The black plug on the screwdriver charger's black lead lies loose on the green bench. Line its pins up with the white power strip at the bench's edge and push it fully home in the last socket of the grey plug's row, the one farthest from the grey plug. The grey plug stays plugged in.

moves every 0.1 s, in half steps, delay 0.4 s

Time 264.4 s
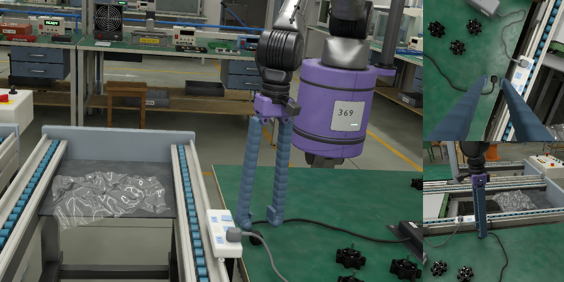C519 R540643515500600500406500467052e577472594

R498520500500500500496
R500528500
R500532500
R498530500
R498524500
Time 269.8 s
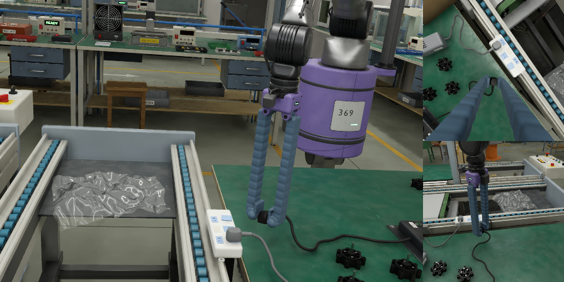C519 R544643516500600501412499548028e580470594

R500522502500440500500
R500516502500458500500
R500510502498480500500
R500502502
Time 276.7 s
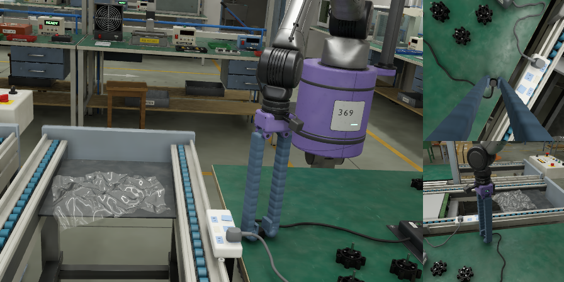C519 R542654521500600500410500456029e577474593

hold
hold
R502510501500500500490
R502504501
hold
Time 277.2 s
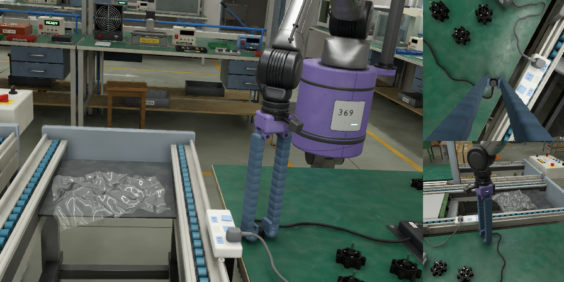C519 R542654521500600500410500456029e577475593

hold
hold
R502498501
R502490501500502500500
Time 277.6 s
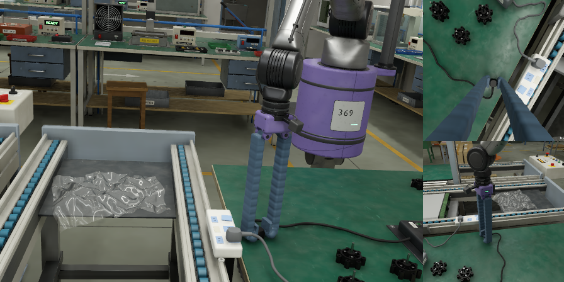C519 R542654521500600500410500456028e577474593

R502478500500518500500
R500466498500536500500
R497456497500556498500
R496448493500570498500
R493444489500574500500
R488444486502574500500
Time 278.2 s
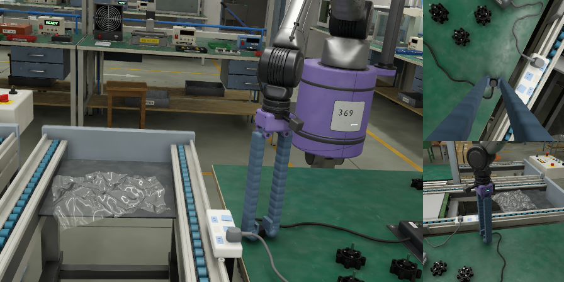C519 R542652521500600500407500464028e577472594

R483444482502576500500
R476448479500576498500
R474460480498576500500
R470472481498576500500
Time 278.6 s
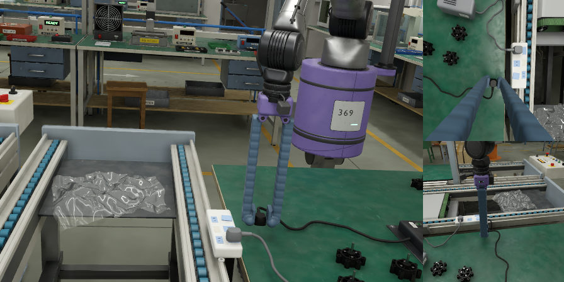C519 R541641519500600500401500515028e578467596

R469484483500576500500
R470494487500576500500
R473502492498576500500
R480504495498572500500
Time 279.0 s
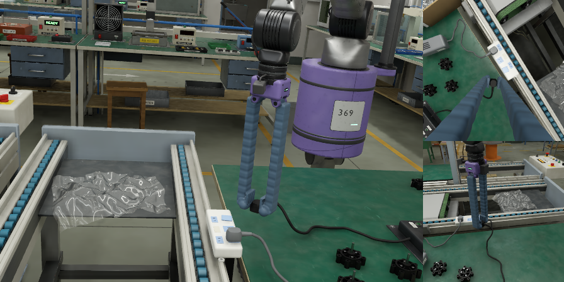C519 R536632515500600500421500561028e577467597

R487502497498560500500
R491500498499546502500
R496498501499526502500
hold
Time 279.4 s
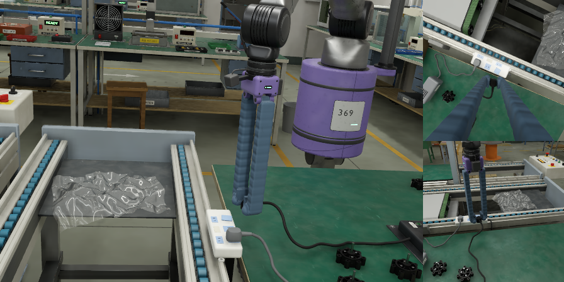C519 R530631512501600501468500595028e573472596

hold
hold
R492498500
R484498500
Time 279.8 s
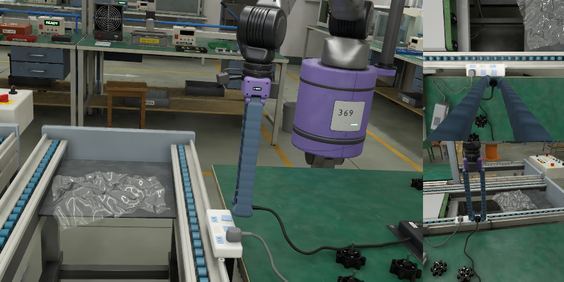C519 R528632511500600500502500600028e572473596

R478500502
R476500502
R473502501500500500500
R473502499
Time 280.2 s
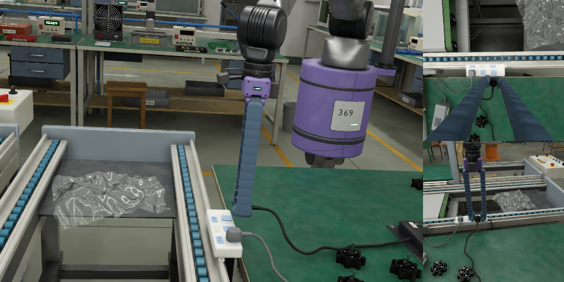C519 R527632511500600500502500600028e572474596

R477506500
R482508501
R488508501
R494508501
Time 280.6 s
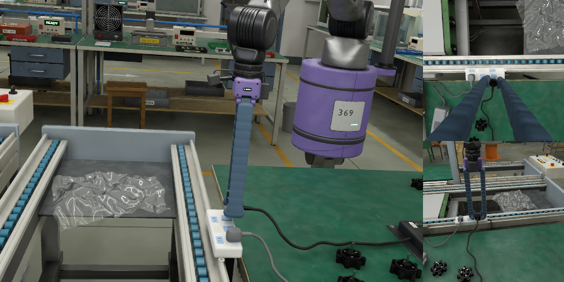C519 R521633511501600500502500600028e568479596

R499508502
R499510502
R498512500
R498518500
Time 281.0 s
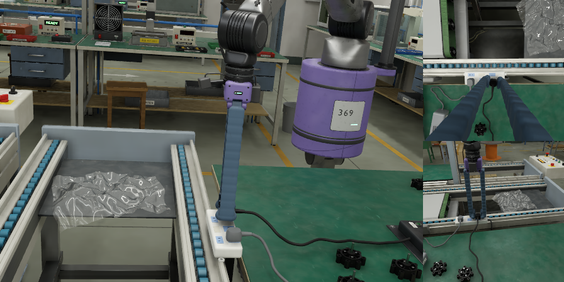C519 R518635511500600500502500600028e567482595

R499524502
R500532502
R500538502
R500538502
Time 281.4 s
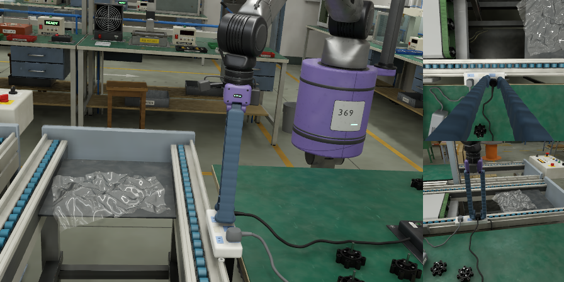C519 R518636511500600500502500600028e566483595

R500540502
hold
hold
R500522502
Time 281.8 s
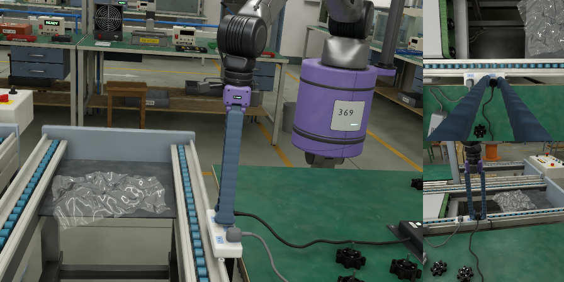C519 R518637511500600500502500600028e566484595

R500508502
R500500502
R500494502
R500492502
hold
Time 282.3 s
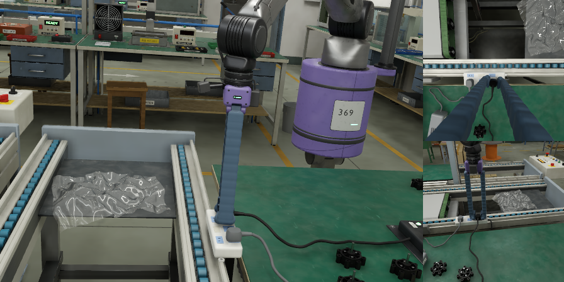C519 R518637511500600500502500600028e566483595

hold
hold
R502482501
R506470500
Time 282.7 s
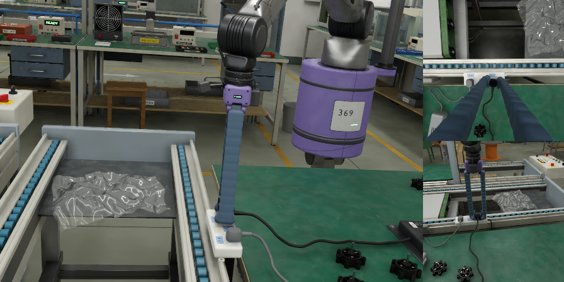C519 R518637511500600500502500600028e567482595

R513470501
R515482500
R511492501
hold
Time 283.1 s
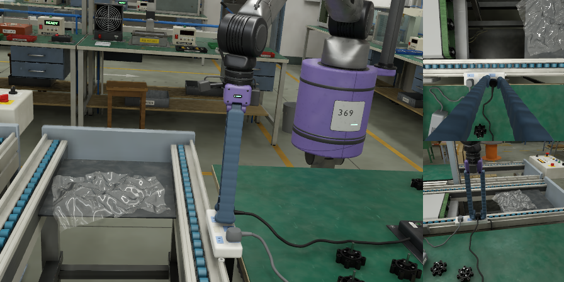C519 R518636511500600500502500600028e567481595

R500496502
hold
hold
R494500501
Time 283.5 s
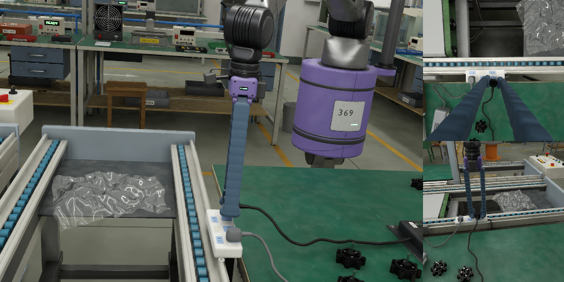C519 R521632511500600500502500600028e569478596

R488504501
R486510502
R488512501
R492512500
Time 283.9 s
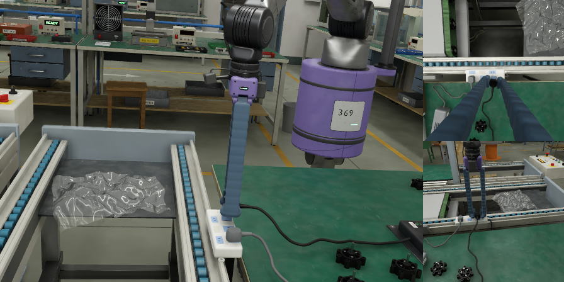C519 R521632511500600500502500600028e569478596

R496510501
R499510502
R500508502
hold
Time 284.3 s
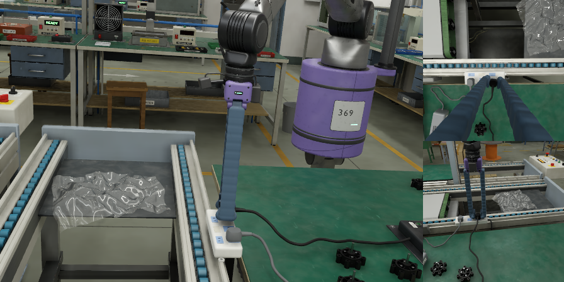C519 R518635511500600500502500600028e567481595

hold
hold
R500498502
R500496502
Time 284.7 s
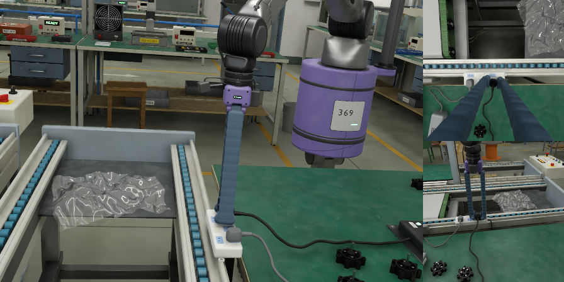C519 R518637511500600500502500600028e566483595

hold
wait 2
R498488500
R499480502
R500476502
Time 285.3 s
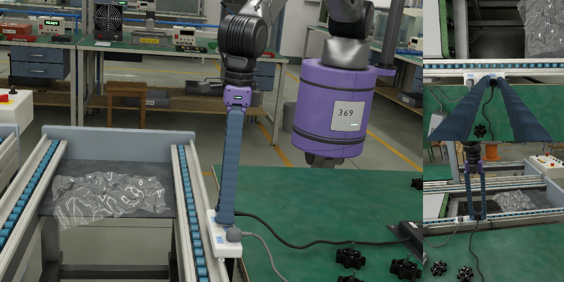C519 R518637511500600500502500600028e567483595

R500476500
R500482500
hold
R499504502
R499512502
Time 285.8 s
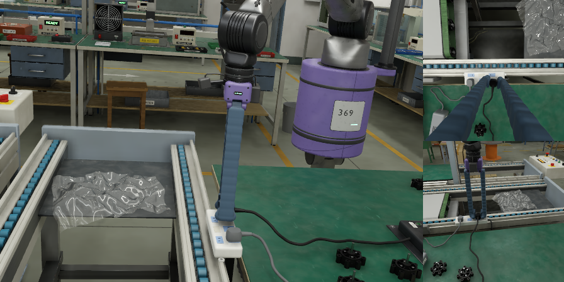C519 R518634511500600500502500600028e567481596

R500514502
R500510502
R500506502
R498506500
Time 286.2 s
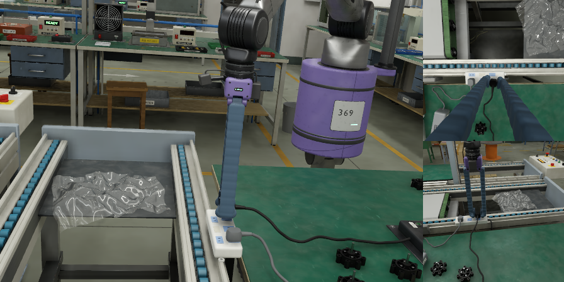C519 R518634511500600500502500600028e567481596

R498504500
R500504502
R500506502
R500508502
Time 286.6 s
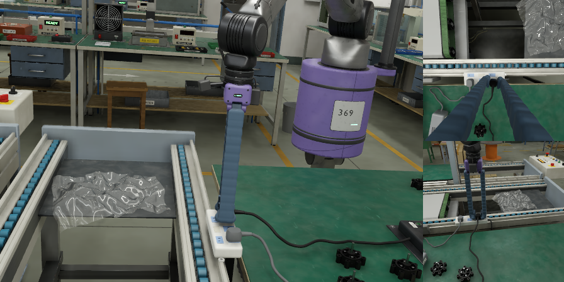C519 R518637511500600500502500600028e567482595

R500510502
hold
hold
R500514502
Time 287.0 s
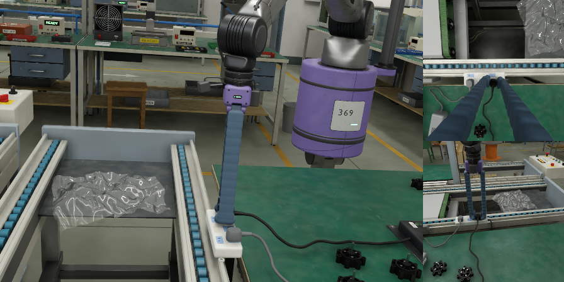C519 R518637511500600500502500600028e566483595

R500520502
R500522502
hold
hold
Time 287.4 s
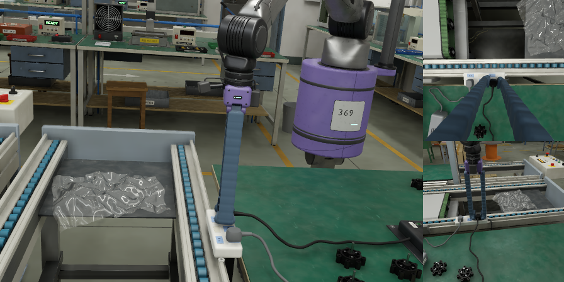C519 R518637511500600500502500600028e566483595

R500526502
R500532502
R500538502
R500542502
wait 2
